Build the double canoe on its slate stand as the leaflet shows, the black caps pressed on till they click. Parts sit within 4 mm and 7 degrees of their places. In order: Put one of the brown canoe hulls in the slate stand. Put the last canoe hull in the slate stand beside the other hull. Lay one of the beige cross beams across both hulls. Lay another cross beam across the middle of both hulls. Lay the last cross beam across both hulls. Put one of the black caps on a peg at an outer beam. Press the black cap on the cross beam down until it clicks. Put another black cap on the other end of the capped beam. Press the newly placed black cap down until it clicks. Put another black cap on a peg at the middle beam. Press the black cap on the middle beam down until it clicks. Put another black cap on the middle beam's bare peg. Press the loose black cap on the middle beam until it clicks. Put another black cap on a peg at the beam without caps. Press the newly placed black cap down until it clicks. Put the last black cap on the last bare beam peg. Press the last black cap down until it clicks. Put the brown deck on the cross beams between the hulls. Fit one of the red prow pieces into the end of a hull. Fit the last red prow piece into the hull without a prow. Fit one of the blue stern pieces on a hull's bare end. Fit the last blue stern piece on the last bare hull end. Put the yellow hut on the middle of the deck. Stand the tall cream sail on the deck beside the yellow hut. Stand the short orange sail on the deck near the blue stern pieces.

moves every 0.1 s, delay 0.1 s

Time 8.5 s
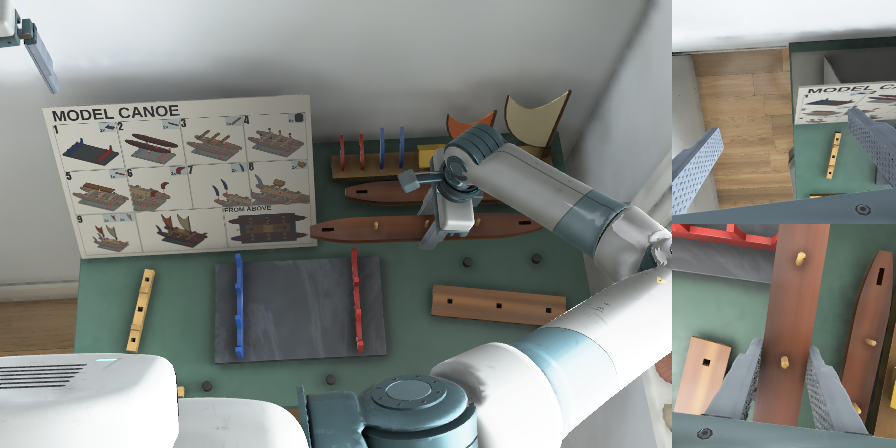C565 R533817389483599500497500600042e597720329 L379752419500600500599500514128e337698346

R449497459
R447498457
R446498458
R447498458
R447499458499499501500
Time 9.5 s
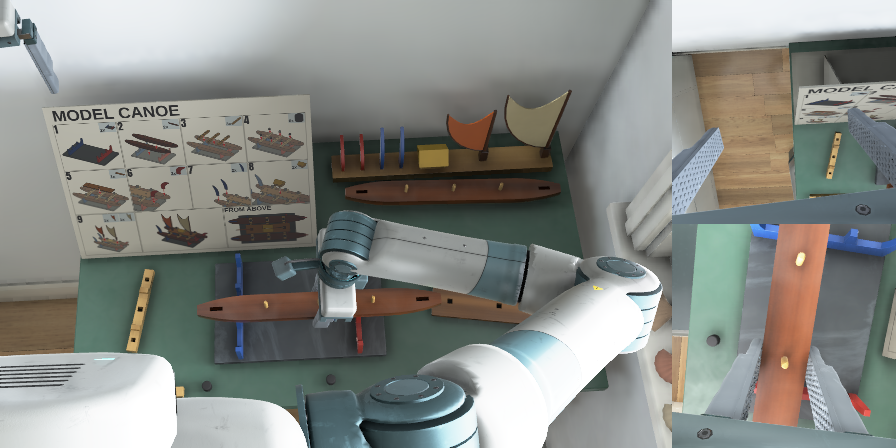C565 R489817355483599499495500600042e581740331 L379752419500600500599500514128e337698346

R479503482
R489501490
R495500495
hold
hold
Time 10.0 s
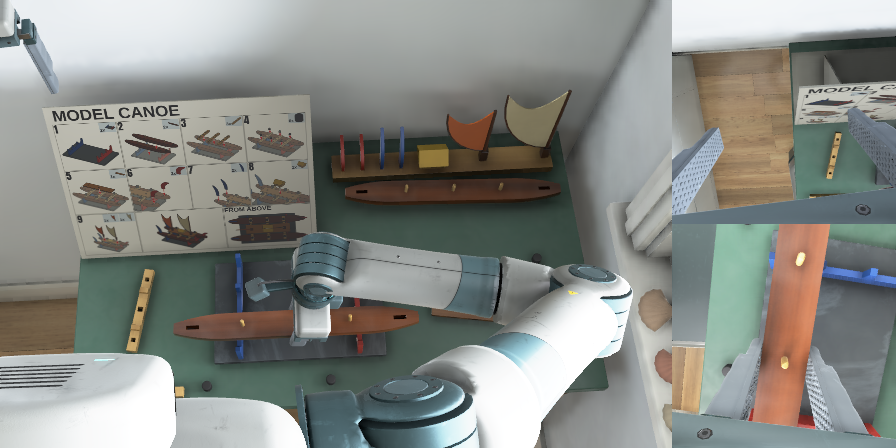C565 R483818350483599499495500600042e577744331 L379752419500600500599500514128e337698346

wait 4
R501499499
hold
hold
hold
R499505499
R499511499501501500500
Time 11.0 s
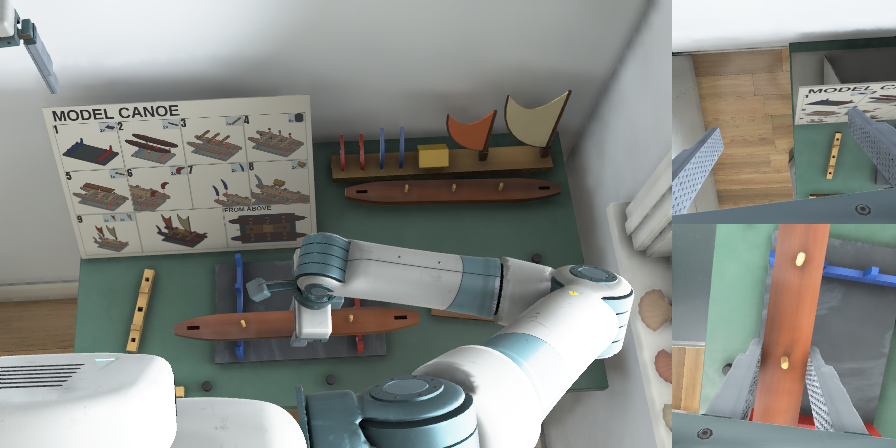C565 R484819350483599499495500600042e577744331 L379752419500600500599500514128e337698346

R499516498
R500516498
R500514499
R500511500
R501508499
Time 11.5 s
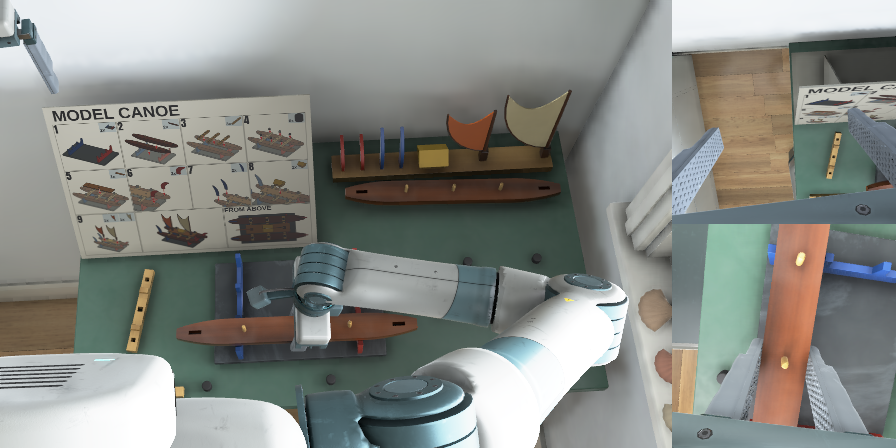C565 R483826350483599500496500600042e576746329 L379752419500600500599500514128e337698346

R500505499
hold
hold
hold
R499497497
R499492497
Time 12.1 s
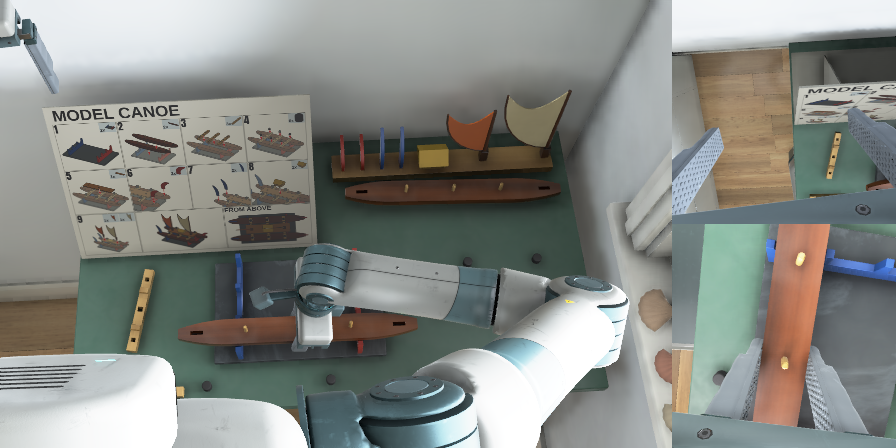C565 R484827350482598500495499600042e576746328 L379752419500600500599500514128e337698346

R499488497
R500486498
R500490499
hold
hold
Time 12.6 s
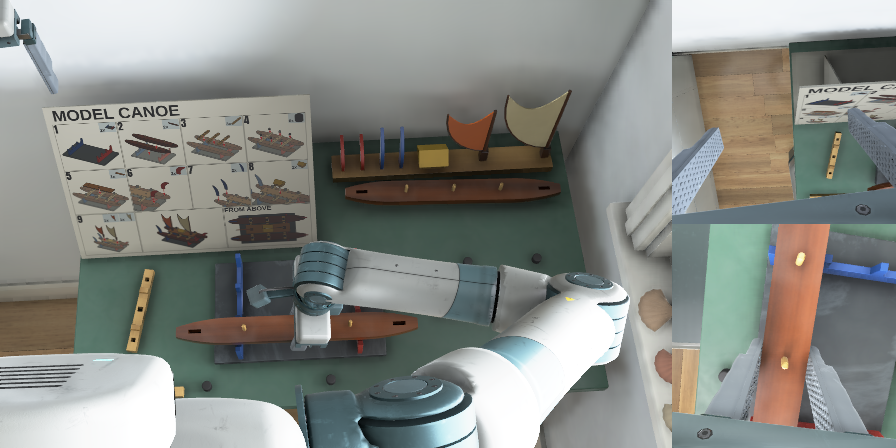C565 R483823350483599500496500600042e576746329 L379752419500600500599500514128e337698346

R500498500
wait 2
R500502499500501500500
R500505499
R500508499
R500509499
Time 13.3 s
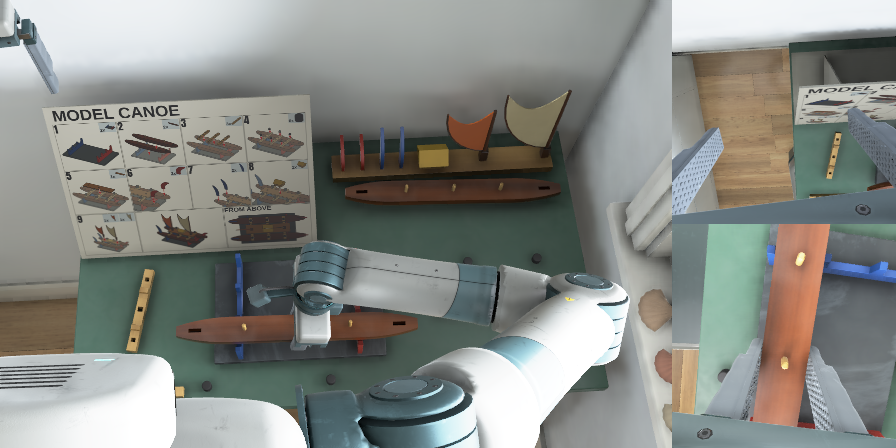C565 R483824350483599500497500600042e576746329 L379752419500600500599500514128e337698346

R500508499
R500505498499501500500
R500502498499501500500
hold
hold
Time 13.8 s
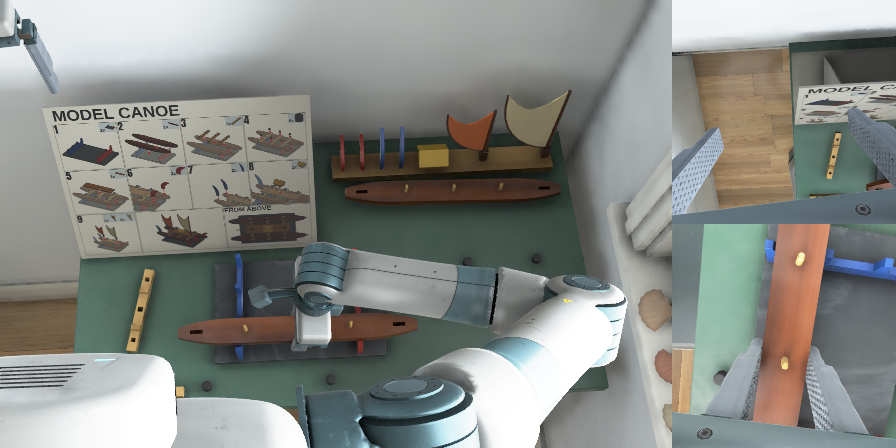C565 R484827351483599499496500600042e576747329 L379752419500600500599500514128e337698346

R500497498
R500492498
R500488498
R499487498
R500490499
hold
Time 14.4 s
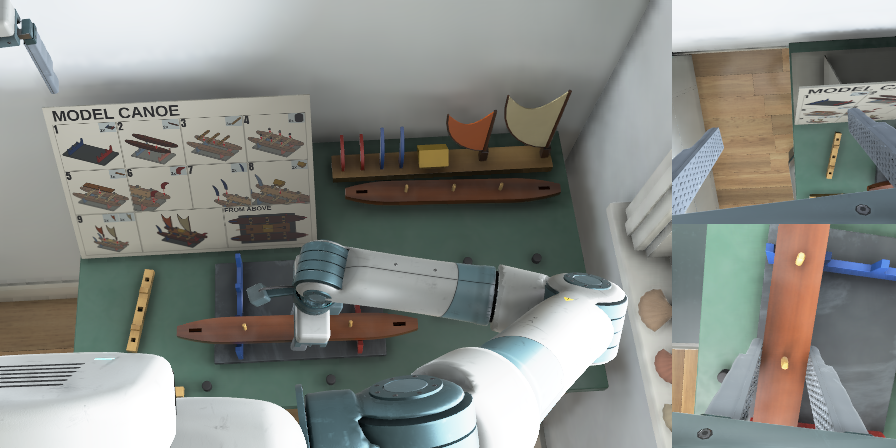C565 R483824350483599499497501600042e576746329 L379752419500600500599500514128e337698346

hold
hold
R500502500500499500500
R500506500501498500500
R500509500
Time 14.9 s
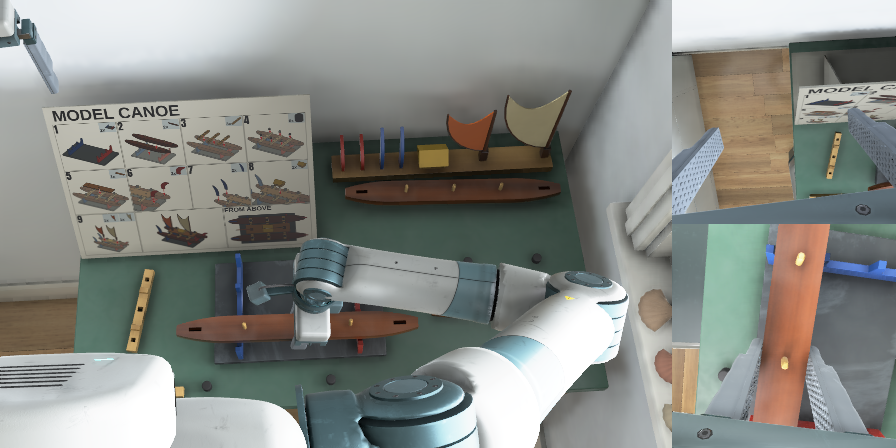C565 R484824350483599499496500600042e576746329 L379752419500600500599500514128e337698346

R500509500
R500507500
R500504499
hold
hold
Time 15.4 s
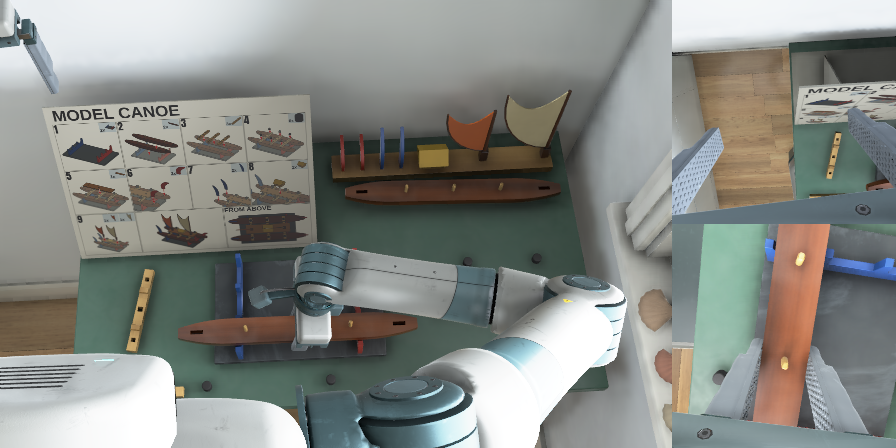C565 R484827351483599499496500600042e576747329 L379752419500600500599500514128e337698346

hold
hold
hold
R500500499500500501520
hold
hold
